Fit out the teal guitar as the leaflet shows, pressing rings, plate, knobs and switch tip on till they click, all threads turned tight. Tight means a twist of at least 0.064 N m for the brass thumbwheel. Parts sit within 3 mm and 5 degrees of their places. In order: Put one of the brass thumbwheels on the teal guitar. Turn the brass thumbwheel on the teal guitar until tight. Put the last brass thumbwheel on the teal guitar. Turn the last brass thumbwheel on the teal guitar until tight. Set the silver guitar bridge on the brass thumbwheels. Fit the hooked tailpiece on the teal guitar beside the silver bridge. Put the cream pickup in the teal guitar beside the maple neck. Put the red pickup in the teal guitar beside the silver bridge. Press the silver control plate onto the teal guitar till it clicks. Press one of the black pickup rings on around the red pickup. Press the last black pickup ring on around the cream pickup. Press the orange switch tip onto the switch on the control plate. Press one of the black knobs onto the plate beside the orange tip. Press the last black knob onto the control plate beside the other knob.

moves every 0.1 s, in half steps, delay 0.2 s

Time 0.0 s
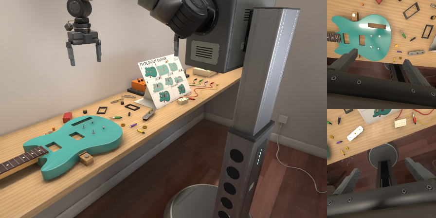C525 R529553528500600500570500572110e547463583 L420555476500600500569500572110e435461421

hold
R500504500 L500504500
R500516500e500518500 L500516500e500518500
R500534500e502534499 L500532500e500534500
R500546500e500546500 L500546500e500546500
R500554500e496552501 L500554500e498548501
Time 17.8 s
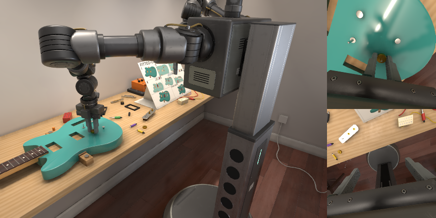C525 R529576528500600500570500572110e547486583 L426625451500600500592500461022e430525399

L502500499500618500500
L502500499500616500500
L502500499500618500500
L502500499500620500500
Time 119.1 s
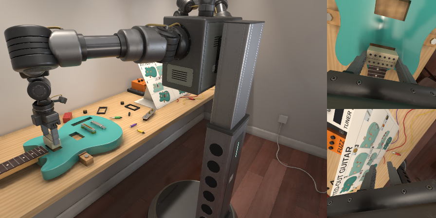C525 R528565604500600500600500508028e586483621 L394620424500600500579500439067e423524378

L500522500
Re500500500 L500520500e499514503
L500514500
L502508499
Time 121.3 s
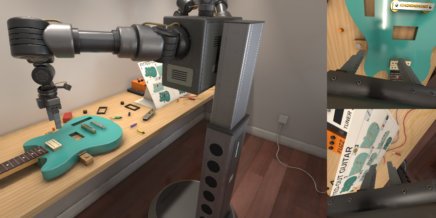C525 R528565605500600500600500508028e586483621 L388613448501600500565500424082e414520395

L473502609500528500500
L473502609501528502500
L473502609501528502500
L471502610500528500500
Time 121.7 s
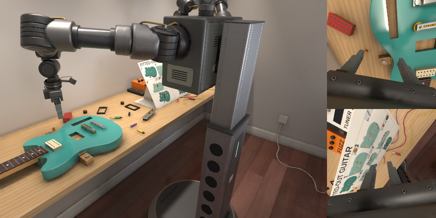C525 R528565604500600500600500508028e586483621 L383613471501600500548500412082e407519419

L473510607500526500500e505506622
L476524598501524502500e514514617
L483536572501518502500
L490544537
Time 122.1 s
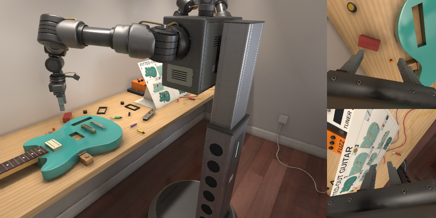C525 R528565605500600500600500508028e586483621 L377615494501600500529499404082e406520444

L494538508502502499500
L497518499
L499504498501500502500
hold
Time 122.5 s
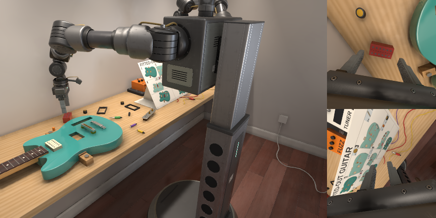C525 R528565605500600500600500508028e586483620 L375623502501600500523500403082e409526458

hold
L500514500
L500530500
L500540500
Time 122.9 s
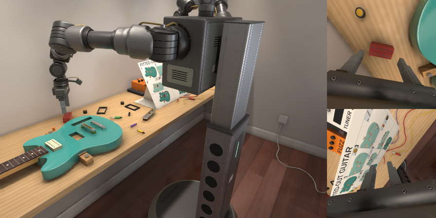C525 R528565605500600500600500508028e586483620 L375623502500600500523500403082e409527458

L500538500
L500534500
L500528500
L502516499
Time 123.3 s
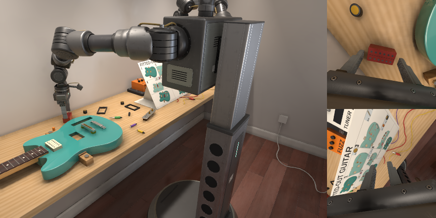C525 R528565605500600500600500508028e586483621 L375631502500600500523500403082e409532459

hold
hold
L500500500500500500476
hold
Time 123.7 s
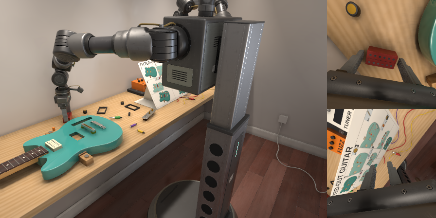C525 R528565605500600500600500508028e586483621 L375634502500600500523500403082e410535460

L500500500
hold
hold
hold
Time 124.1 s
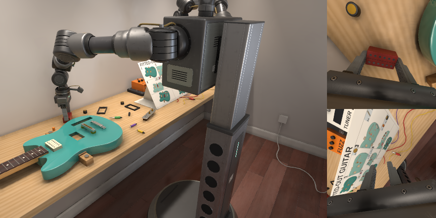C525 R528565605500600500600500508028e586483621 L375634502500600500523500403067e410535460

L500478500
L500452500
L501422497
L507404489500498500500
L521408466500488500500
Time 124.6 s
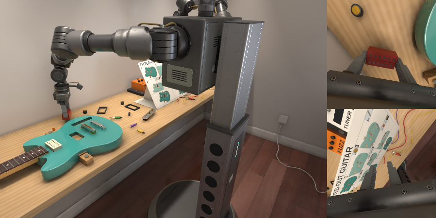C525 R527565605500600500600500508028e586483620 L375628502500600500523500403067e409531459

L535424443500480500500
L547458422499474498500e490466396
L555484409499470498500e496484392
L558498404499468498500e501498391
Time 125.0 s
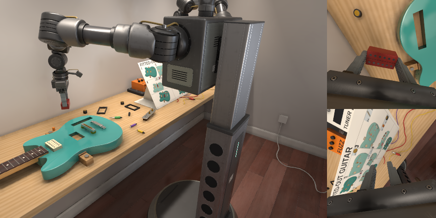C525 R528565605500600499600500508028e586483621 L380610494499600500533501406067e407519446

L561500406499466498500e508502391
L561498406499466498500e514504397
L559500406499468498500e519506400
L560500404500468500500e527506397
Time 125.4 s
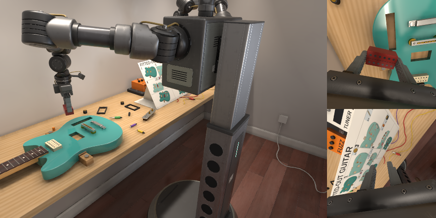C525 R528565605500600500600500508028e586483621 L393609473499600500555500416067e407517422

L559504406500468500500
L553520414499470498500
L544536427499474498500
L528544456499484498500
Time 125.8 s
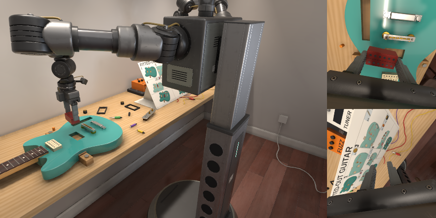C525 R528565604500600500600500508028e586483621 L405610453499600500573501432067e412518400

L511542482
L503526497
L501508502
hold
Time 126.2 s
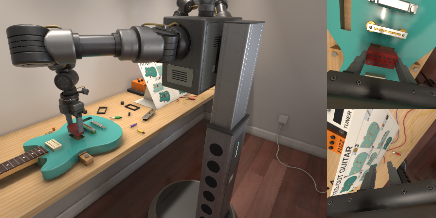C525 R528565604500600500600500508028e586483620 L410619445500600500579500439067e416524390

hold
hold
L500500500
L500506500
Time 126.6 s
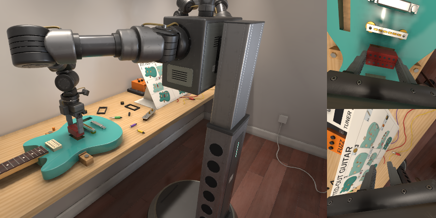C525 R528565604500600500600500508028e586483621 L410619445500600500579500439067e416525391

L500516500500498500500
L500522500
L499524498
L499522498
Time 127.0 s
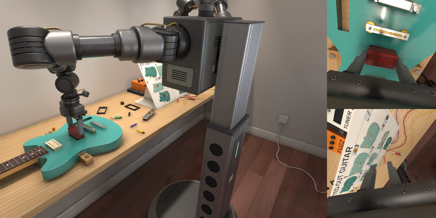C525 R528565605500600500600500508028e586483620 L410622445500600500580500440067e415525391

L500518500
L502512499
L502504499501500502500
L500500500
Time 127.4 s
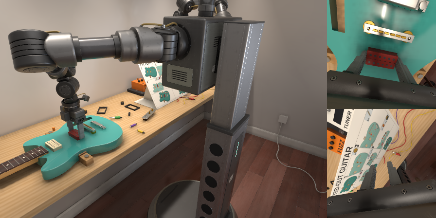C525 R528565604500600500600500508028e586483621 L410626445500600500580500440067e415528392

hold
hold
L500502500500500500511
hold
hold
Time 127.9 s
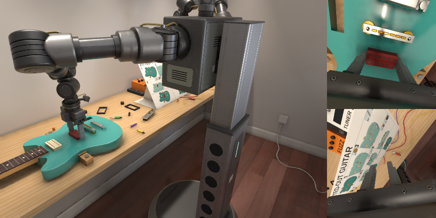C525 R528565605500600500600500508028e586483621 L410626445500600500580500440067e415528392

hold
hold
hold
L500486500
L501464502
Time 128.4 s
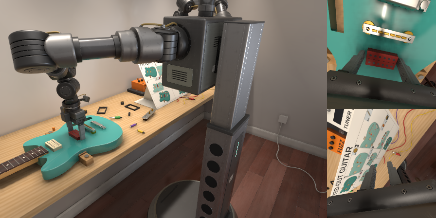C525 R528565605500600500600500508028e586483621 L410627445500600500580500440078e415528392

Re500498500 L512446513500506500460e499470503
L534434533500512500460
L555444554500520500460
L570472568498526501461
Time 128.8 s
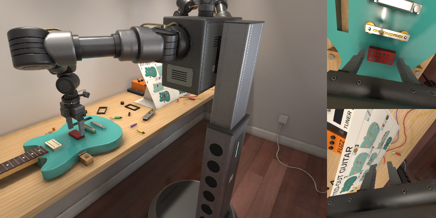C525 R528565604500600500600500508028e586483621 L411620446500600500579500439078e415525391

L577492579497530499500
L580502582499532498500e467490621
L580502582502532499500
L581502579500530500500
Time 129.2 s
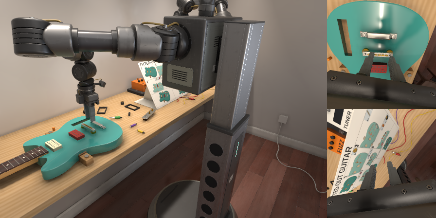C525 R528565604500600500600500508028e586483620 L425612459499600500567500425028e410521406

L584502581499530498500e495494650
L582502581501532497500e507478651
L580502580502532499500
L580500580500530500500
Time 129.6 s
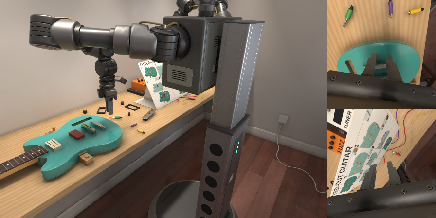C525 R528565604500600500600500508028e586483620 L442613477499600500548500412025e406519437

L581500579500530500500
L580502580500530500500
L581504579501532497500e560504617
L580502580501532497500
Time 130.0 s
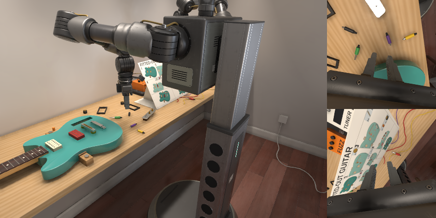C525 R528565605500600500600500508028e586482620 L460613494499600500526500403025e413518468

L576508577500530500500
L573522572500528500500
L555536554502520499500
L525544528502510499500
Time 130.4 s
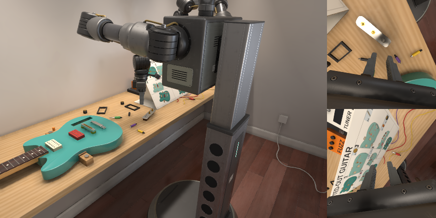C525 R528565605500600500600500508028e586482620 L477614511500600500503500400025e426519492

L507538508
L500518500
hold
hold
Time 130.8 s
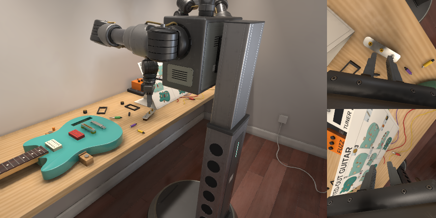C525 R528565605500600500600500508028e586483620 L485623519500600500493500400025e433527501

hold
L500516500
L497532499
L499538498
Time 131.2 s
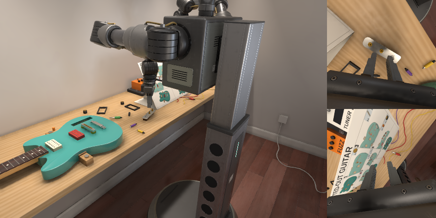C525 R528565605500600500600500508028e586482620 L485623519500600500493500400025e433527501

L500536500
L500534500
L502528499
L502516499
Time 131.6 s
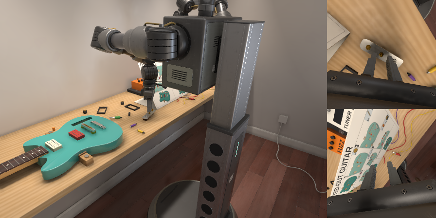C525 R528565605500600500600500508028e586483621 L484630519500600500493500400025e434534500

hold
hold
L500500500500500500475
hold
hold
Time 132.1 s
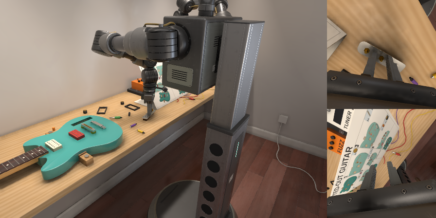C525 R528565605500600500600500508028e586482621 L485634519500600500493500400025e434537500

hold
hold
hold
hold
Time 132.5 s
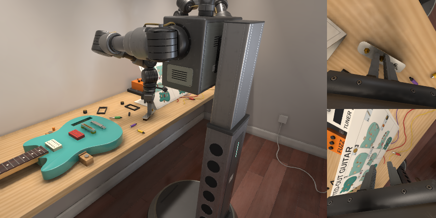C525 R528565605500600500600500508028e586483621 L485634519500600500493500400011e434537500

hold
L500480500e501478504
L499454498e499452504
L497424499e494430500
L491406497500502500500
L468410485500504500500
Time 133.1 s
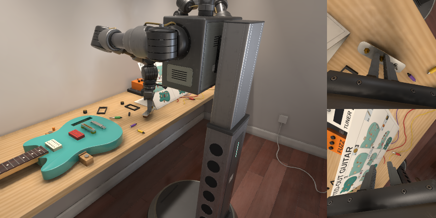C525 R528565605500600500600500508028e586482621 L485628518500600500493500400011e434533501

L442426470498506501500
L420456458498506501500
L408482453500508500500
L403496451500508500500
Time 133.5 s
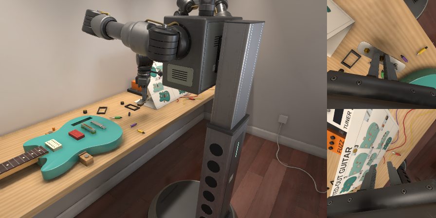C525 R528565605500600500600500508028e586482621 L476610515500600500490500401011e428516494

L405500450500508500500
L405500450500508500500e453496391
L402500449500510500500e463492390
L403498451500510500500
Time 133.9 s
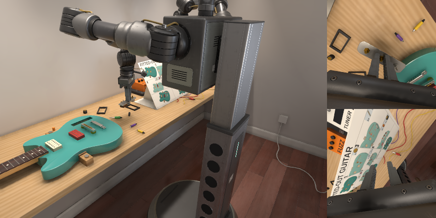C525 R528565605500600500600500508028e586482621 L455609504500600500484500401011e415514472

L403498451500508500500
L403498451501508502500
L403500451499508503500
L403500451498510501500e496496421
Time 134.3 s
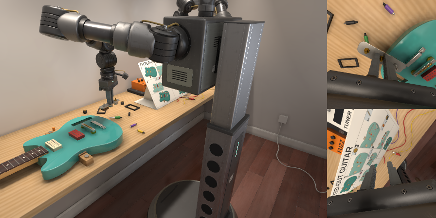C525 R528565605500600500600500508028e586483620 L434609493501600500477501403011e408513448

L405502452500510500500e501494429
L413516456501508502500
L425534461501506502500
L455542476
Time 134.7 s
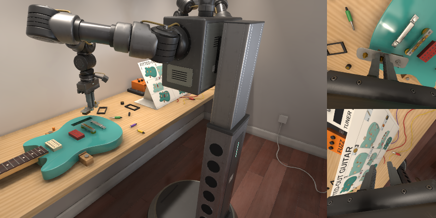C525 R528565605500600500600500508028e586483620 L413610483501600500471501404010e406513430

L482544491
L497526499
hold
L503498501500502500500
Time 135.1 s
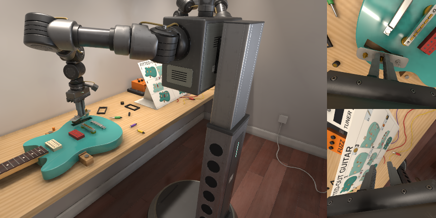C525 R527565604500600500600500508028e586483620 L405619478500600500469500405010e406519425

hold
hold
L500500500498516501500
L500498500498534501500
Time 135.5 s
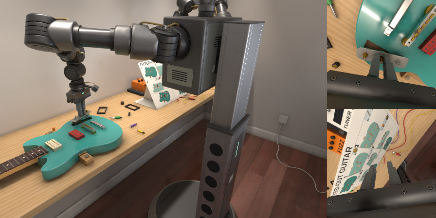C525 R528565604500600500600500508028e586483620 L405619479500600500468500405010e406519426

L502498499500540500500
L502498499500538500500
L501500497500524500500
hold
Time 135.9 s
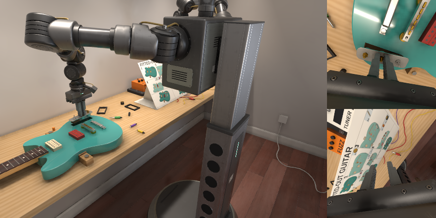C525 R528565605500600500600500508028e586483620 L405619479500600500447500415010e406519426

hold
L500498500
L500500500
L500510500
L500520500
L500524500
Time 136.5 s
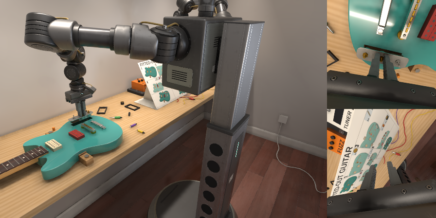C525 R528565605500600500600500508028e586483620 L405619478500600500441500419010e406519426

L500522500
L500520500e499504509
L500516500e499506504
Le500506500
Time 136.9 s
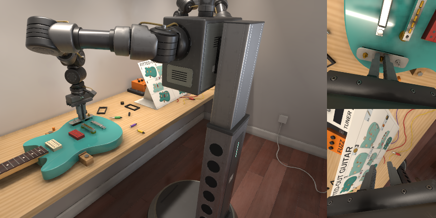C525 R528565605500600500600500508028e586483620 L405624478500600500441500419010e406522427

hold
hold
hold
L500508500
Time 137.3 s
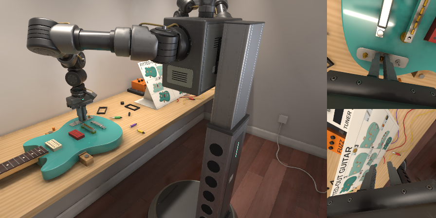C525 R528565605500600500600500508028e586483620 L405626478500600500441500419010e406523428

L500516500
L500524500
L500528500
L500530500
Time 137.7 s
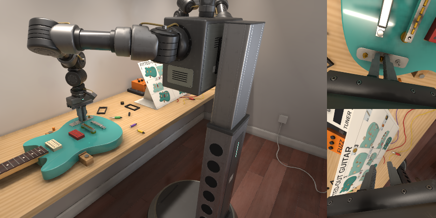C525 R528565604500600500600501508028e586483620 L405626479499600500441499419010e406523428

hold
hold
L500518500
L500508500
L500500500
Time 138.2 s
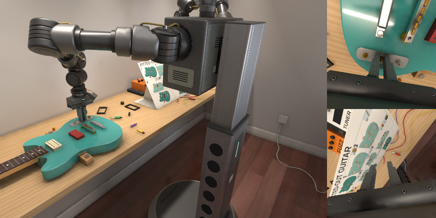C525 R528565604499600500600501509028e586483620 L405626478499600500441499419010e406523428

L500496500
L500494500
hold
hold
L500496500500498500512
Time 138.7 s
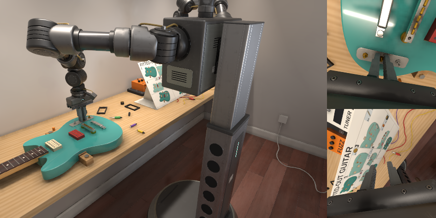C525 R528565605500600500600500508028e586483620 L405626478500600500441500419010e406523428

hold
hold
hold
L500498500500500500500
L500500500
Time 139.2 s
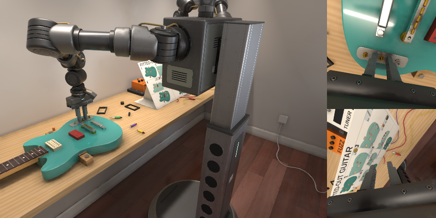C525 R528565605500600500600500508028e586483620 L405626478500600500442500419022e406523428

L500490500
L503470501
L511448513500490500540e502464506
L528436535500476500540
